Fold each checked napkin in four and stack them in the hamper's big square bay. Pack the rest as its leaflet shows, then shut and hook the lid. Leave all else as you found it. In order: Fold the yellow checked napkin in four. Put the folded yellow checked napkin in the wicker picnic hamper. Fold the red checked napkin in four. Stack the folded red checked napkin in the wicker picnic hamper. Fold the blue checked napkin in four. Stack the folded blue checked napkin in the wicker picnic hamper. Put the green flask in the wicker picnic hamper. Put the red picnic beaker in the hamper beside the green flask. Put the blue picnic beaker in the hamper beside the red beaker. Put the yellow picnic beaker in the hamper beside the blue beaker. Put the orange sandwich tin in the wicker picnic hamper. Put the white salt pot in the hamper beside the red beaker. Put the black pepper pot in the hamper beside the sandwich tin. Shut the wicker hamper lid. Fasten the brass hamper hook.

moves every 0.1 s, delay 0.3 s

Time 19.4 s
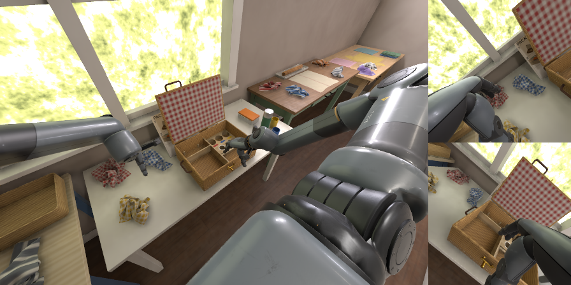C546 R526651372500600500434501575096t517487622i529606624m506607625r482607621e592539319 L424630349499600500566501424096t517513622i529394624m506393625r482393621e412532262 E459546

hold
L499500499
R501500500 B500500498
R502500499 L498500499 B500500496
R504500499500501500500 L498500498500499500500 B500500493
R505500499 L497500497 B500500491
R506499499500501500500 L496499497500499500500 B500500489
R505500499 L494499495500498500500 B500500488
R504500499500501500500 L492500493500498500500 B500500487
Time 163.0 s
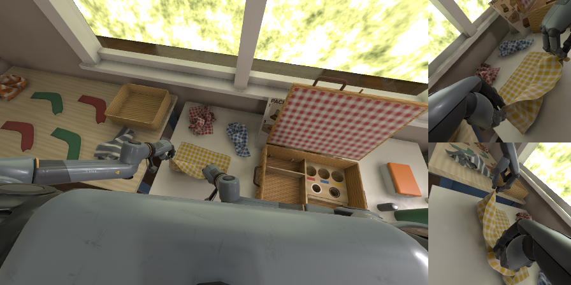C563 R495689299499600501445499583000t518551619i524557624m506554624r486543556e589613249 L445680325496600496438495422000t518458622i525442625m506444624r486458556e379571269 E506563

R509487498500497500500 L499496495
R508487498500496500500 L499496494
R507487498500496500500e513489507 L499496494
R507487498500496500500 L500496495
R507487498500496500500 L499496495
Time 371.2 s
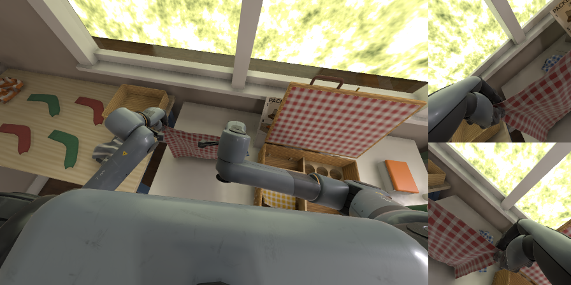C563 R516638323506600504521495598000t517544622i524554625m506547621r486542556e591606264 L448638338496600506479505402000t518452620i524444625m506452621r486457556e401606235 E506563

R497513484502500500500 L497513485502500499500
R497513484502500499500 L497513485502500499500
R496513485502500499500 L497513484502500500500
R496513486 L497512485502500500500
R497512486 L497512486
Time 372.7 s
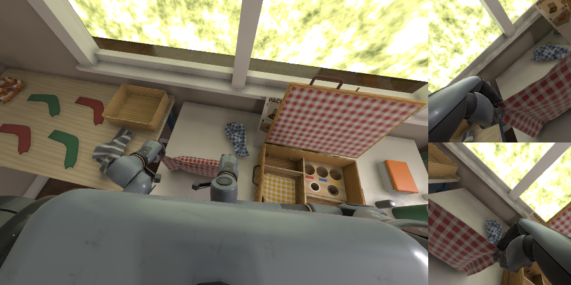C563 R511658301507599510521489597000t517544622i524554625m506547621r486542556e591611251 L443658315497599512479511403000t518452620i524444625m506452621r486457556e408597205 E506563

R497512486e498502497 L497512487
R497511487 L497512487
R497512488 L497512487
R497512487 L497512487
R497512486 L497512487
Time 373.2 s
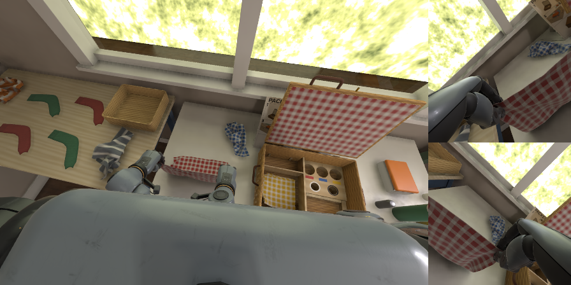C563 R510665293507599511521488597000t517544622i524554625m506547621r486542556e590613248 L442665308497599513479512403000t518452620i524444625m506452621r486457556e411594198 E506563

R497512486 L497512487
R498512487 L497511487
R498512487 L497512486
R497512486 L497512487
R497511487e496502497 L497512487499500500500
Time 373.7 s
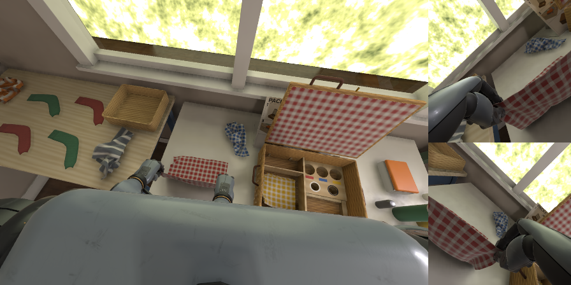C563 R508672286507599511521488597000t517544622i524554625m506547621r486542556e588614244 L440672301497599513479512403000t518452620i524444625m506452621r486457556e415591193 E506563

R497512487499500500500e496501498 L497511487
R497512487e496502496 L497512486
R498512486 L497512486499500500500
R498512486499500500500 L497511486
R497511486 L497511486
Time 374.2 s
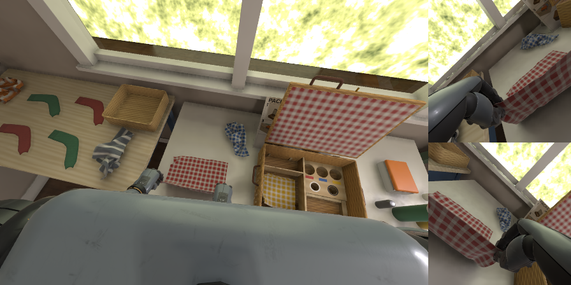C563 R507678279507599510521489597000t517544622i524554625m506547621r486542556e586615241 L438678293498599512479511403000t518452620i524444625m506452621r486457556e419589189 E506563

R497511487 L497511487
R498507492 L498507493
hold
hold
hold
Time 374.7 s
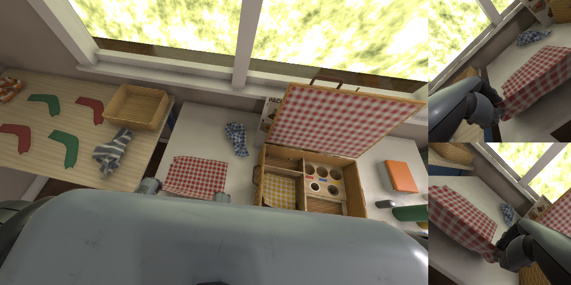C563 R505684271507599509521490597000t517544622i524554625m506547621r486542556e583617238 L437684286498599511479510403000t518452620i524444625m506452621r486457556e423588186 E506563

hold
hold
R501498508497500501500 L501498508497500501500
R502497517494500501500 L502496517494500502500
R502497521493499501500 L502497521493500502500
R502498521493499501500e505497513 L502498521493500501500
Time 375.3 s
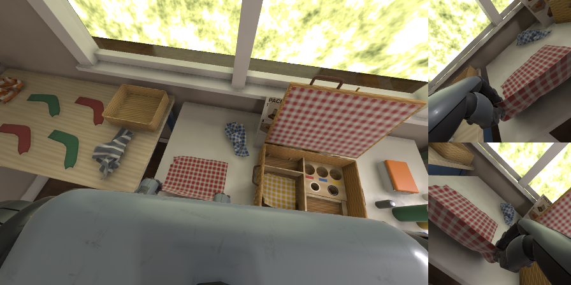C563 R505685271507599509521490597000t517544622i524554625m506547621r486542556e583617237 L437685286498599511479510403000t518452620i524444625m506452621r486457556e423588186 E506563

R503498520494500501500e504497513 L503498520494500501500
R503498519494501502500e503497511 L503499518494500502500
R503500518494500501500 L504500517494500501500
R504501518495500501500 L504500518495500501500
R504501518496500501500 L503502519495500501500m500510494
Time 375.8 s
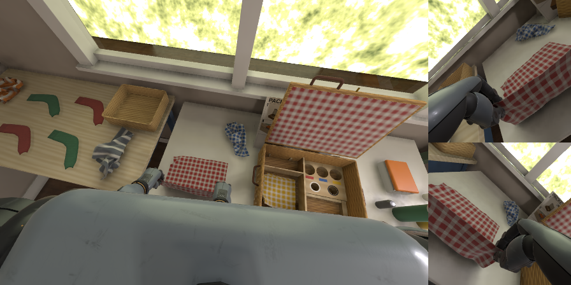C563 R506683281505600497521502598000t517544622i524554625m506547621r486542556e586615243 L438683296495600500479498402000t518452620i524444625m506452621r486457556e413593196 E506563

R504502518496500501500 L503503518495500501500
R504503517495500501500 L504503517495500501500e492511525
R504504517495500501500 L504504517495500501500
R504505517495500501500 L504504517495501501500
R504505517496500501500 L504505516495501501500
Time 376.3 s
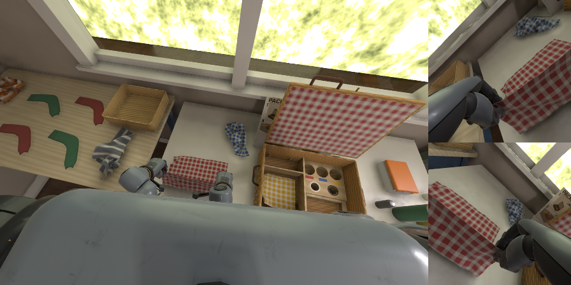C563 R508684291503599488521512597000t517544622i524554625m506547622r486542556e587614247 L440684305493599489479488403000t518452620i524444625m506452621r486457556e408600209 E506563

R504506516496500501500e500497511 L503507516496500501500
R503508516496500501500e499497512 L503508516496500501500
R504510516496500501500 L504510516496500501500
R504511516496500501500 L504512516496500501500
R503512515496500501500 L503512515496500501500
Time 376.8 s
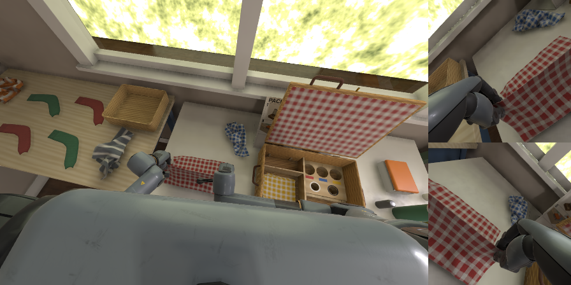C563 R510687299501598479521521596000t517544622i524554625m506547622r486542556e586613253 L442687314491598480479479405000t518452620i524444625m506452621r486457556e406606223 E506563

R503512515496500501500 L503512514496500501500
R503512514496500501500 L503512514497500501500
R503511514497500501500 L503511514497500501500
R503511513498500501500 L503511513
R504511513498500501500 L503511513498500500500
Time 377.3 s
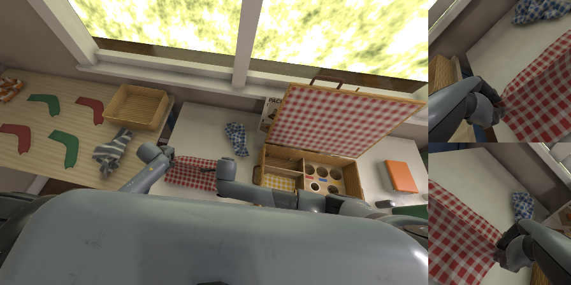C563 R512693308499596471520529594000t517544622i524554625m506547622r486542556e584613258 L444693322489596473480471407000t518452620i524444625m506452621r486457556e409611235 E506563

R503511513498500501500 L503511513497500500500
R503510513498500500500 L503511513497500501500
R503511513498500500500 L503512513498500501500
R502510512498500501500e494498511 L502511511498500500500
R502506507 L501506507499500500500
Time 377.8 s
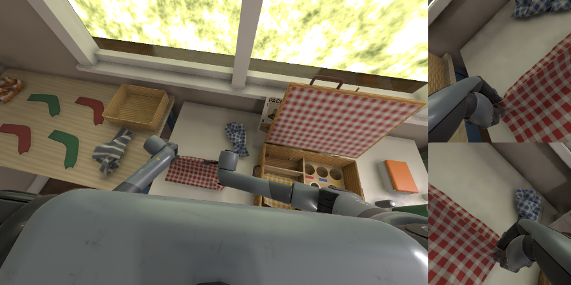C563 R513700315497594466520534592000t517544622i524554625m506547622r486542556e580613262 L445700330488594467480466408000t518452621i524444625m506452622r486457556e413614246 E506563

hold
hold
hold
hold
R500500500499500500500
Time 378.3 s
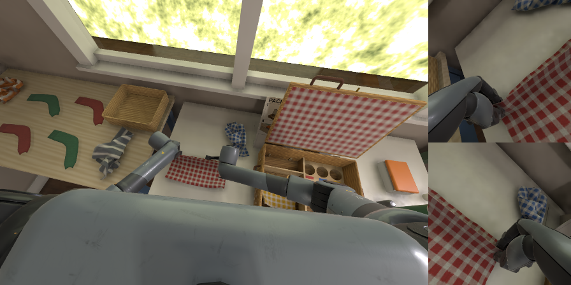C563 R514704319497593463519537591000t517544622i524554625m506547622r486542556e578612265 L446704334487593465480463409000t518452621i524444625m506452622r486457556e416616252 E506563

R500501501497500500500 L500501501498500500500
R500501502494500501500 L500501502494500501500
R500501501494500501500t504525487i499482492m500492495r500500501 L501501502494500502500t503479489i498518492m500508495r500500501
R500500501497500501500t501511495i499492496m500500499r500499504 L501500501497500501500t501493496i499509496m500500499r500501504
Rt500494501i500503499m500511502r500497507 Lt499509502i500499498m500490502r500503507
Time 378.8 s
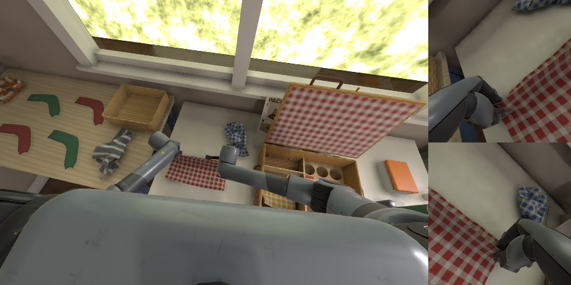C563 R514704320497592461520538590000t517544622i524554625m506547622r486542556e578612266 L446704334487592464481462410000t518452621i524444625m506452622r486457556e416616253 E506563

Rt499488502i501507500m500514503r500499506 L500499500t499516503i500495499m500487503r500501506
Rt499485502i501506499m500514503r500500506 Lt498518504m500486504r500500506
Rt499490502r500500504 Lm500492502r500500504
Rt500497501i500501500m500502501 Lt500504500m500498500
Rm500499500 Lt500499500
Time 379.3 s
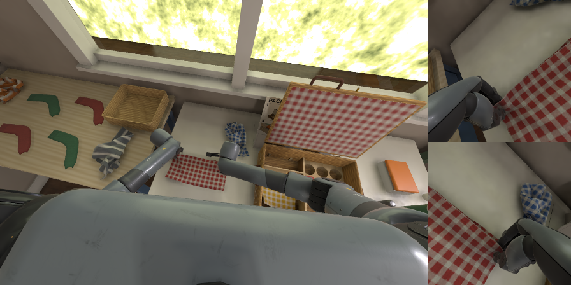C563 R514704320496590456519544588000t518540622i524558625m506556623r487540562e577612267 L446704335486590459481457412000t518459622i525441624m506444623r487460562e417616256 E506563

Rt500501500
Lm500501500
R500500500
hold
R501500503t500499500i500501500m500501500 L500500502t500501500i500499500m500499500
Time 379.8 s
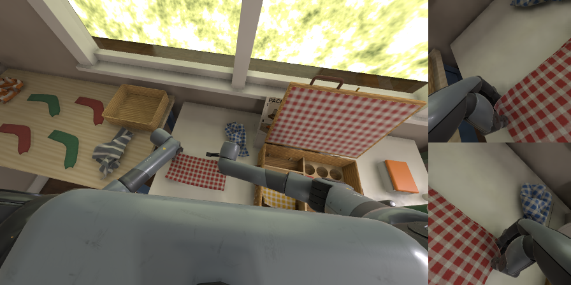C563 R514704320496590457519543588013t517532624i525561625m506562625r487540566e577612267 L446704335486590459481457412013t517468624i525438624m506438624r487460566e417616256 E506563

R501499505501500500500 L501500505501500500500
R502499508502500499500 L502500509
R503500511502500499500 L502500511502500500500
R503500513503500500500t500499500i500501500m500501500 L503500513503500499500t500501500i500499500m500499500
R503500513504500500500 L503500513504500499500
R503499513504500499500 L503499513504500499500
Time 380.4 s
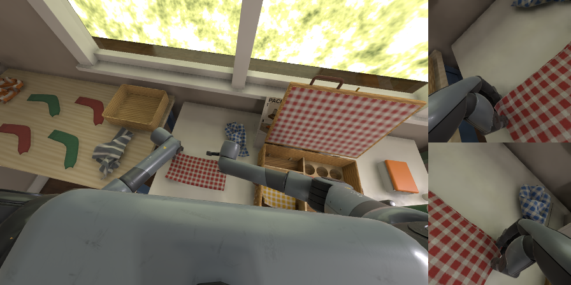C563 R515704322496591458519542589015t517531624i525562625m506562625r487540566e576611268 L447704337486590460481458411014t516469624i525438624m506438624r487460566e418616258 E506563

R503499513504500499500 L503498513505500499500
R502496512505500499500t500495500i500505500m500505500 L503496513505500499500t501505500i500495500m500495500
R502491511506500498500 L502491511506500499500
R502485509507500498500 L502485509506500499500t500504500
R502480507507500499500 L501480506506500499500
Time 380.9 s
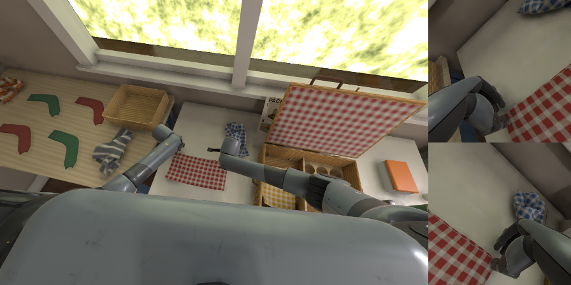C563 R516704330497593464520536591017t517530624i525563625m506563625r487540566e575611270 L448704344488593466480464409016t516470624i525437624m506437625r487460566e420616261 E506563

R502478503506500499500t500497500i500504500m500503500e513496500 L501477503507500498500t500504500i500496500m500496500
R500477500506500499500t500492500i501508500m500508500e513496499 L500477499507500498500t500508500i501492500m500492500
R499476496506500498500e512497496 L499476497506500499500m500493500
R499475494506500498500 L499475495506500499500
R498474492506500499500 L499473492506500498500
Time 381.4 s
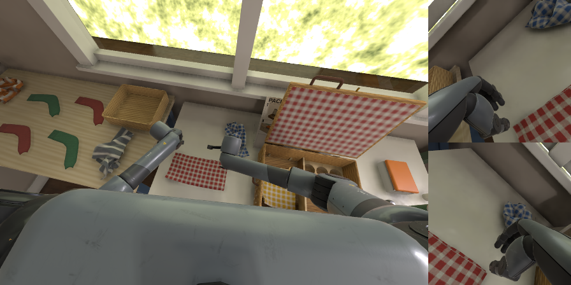C563 R518695334500597475521524595027t517525624i525569625m506569625r487540566e579609270 L449695349490597477480476405027t517475624i526431625m506431625r487460566e418616257 E506563

R497472489506500499500 L498471488506500498500
R498478489505500499500 L498477489505500499500
R499489494 L499490495
hold
L500501502
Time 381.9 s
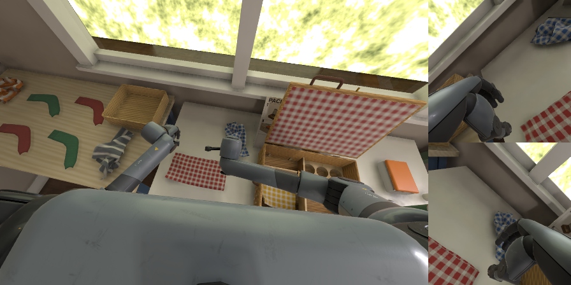C563 R517681331502599487521512597042t517518624i526576625m506576625r487540566e586608266 L449681346493599489479488403041t517482624i526424625m506424625r487460566e412614246 E506563

hold
hold
hold
L500499499
hold
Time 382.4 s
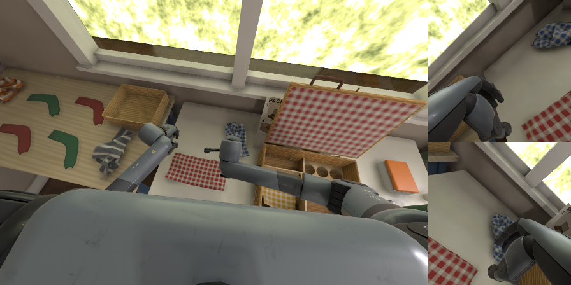C563 R517678330502599489521510597042t517518624i526576625m506576625r487540566e587608265 L448678345493599491479490403041t517482624i526424625m506424625r487460566e411613244 E506563

L500500500
hold
hold
R497500493501493500500t500498500i500501500m500501500 L501500498500506499500t500502500i500498500m500498500
R494500487501487501500t500493500i501507500m500507500 L502500497501513499500t500508500i501493500m500493500
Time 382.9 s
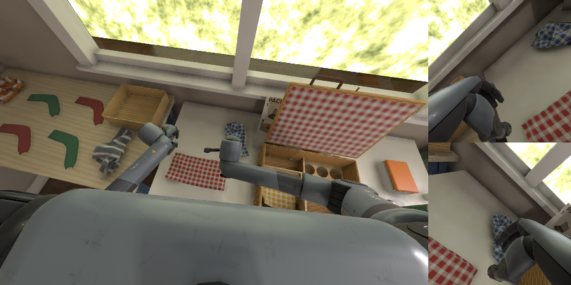C563 R517678330502599489521510597042t517518624i526576625m506576625r487540566e587608265 L448678345493599491479490403041t517482624i526424625m506424625r487460566e411613244 E506563

R492501485501485501500t500488500i501512500m500512500e512493499 L503500497501515498500t500513500i501488500m500487500
R492501486501484501500t500489500i501511500m500511500 L503501497501515498500
R491501487501484501500 L504501497501514498500m500494500
R491501487501485502500 L505501497500514498500
R491501487502485502500 L506501496500515498500i500499500
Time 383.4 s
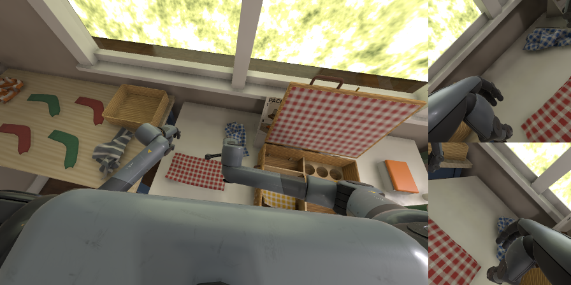C563 R514678326503600491506509599054t517512624i527582625m506582625r487540566e590607265 L449678344493600493465491407055t517489624i527417625m506417625r487460566e406611245 E506563

R490501487502484501500 L506500496501515498500
R489501488501484501500 L506501496501514498500
R489502489501485502500 L506502496501514498500
R489502489501485502500e504494506 L507502496501514498500
R488502489501485501500 L508501495500514498500
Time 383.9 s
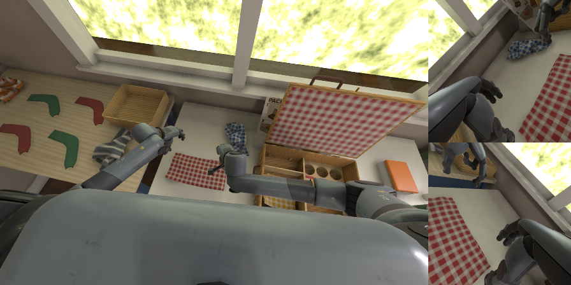C563 R509679318503600495476505597068t516505624i527589625m506589625r487540566e595604264 L452679342495600496440494420067t517495624i527412625m506411625r487460566e398605250 E506563

R488502491501485501500 L509502495500515498500
R488502491501485502500 L509502495501515498500
R488502491501484502500 L508502495501514498500
R488503491501485501500 L509502495500514498500
R487504492501486501500 L510504495500514499500
